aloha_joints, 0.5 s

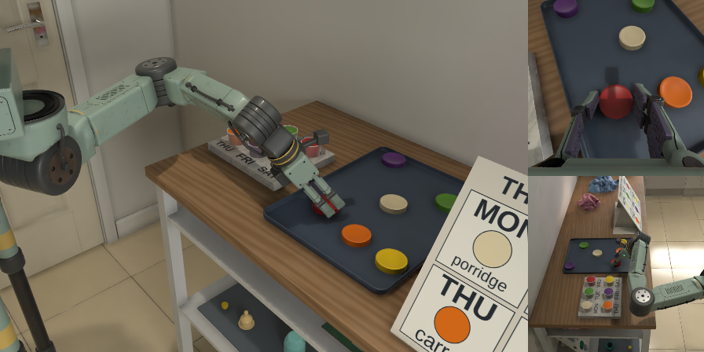R joints -46 92 82 125 -61 -85 106, 747 -126 36, 60 -6 -80, -9 -100 0, 55. Torso joints 618. Base. Camera 293 -852 629, 33 77 -54, 92 -40 0
[-0.802, 1.607, 1.428, 2.185, -1.063, -1.482, 1.845, 0.46, 0.618, 0.000, 0.000, 0.000]

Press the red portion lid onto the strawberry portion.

[-0.871, 1.687, 1.277, 2.108, -1.213, -1.543, 1.920, 0.36, 0.619, 0.000, 0.000, 0.000]
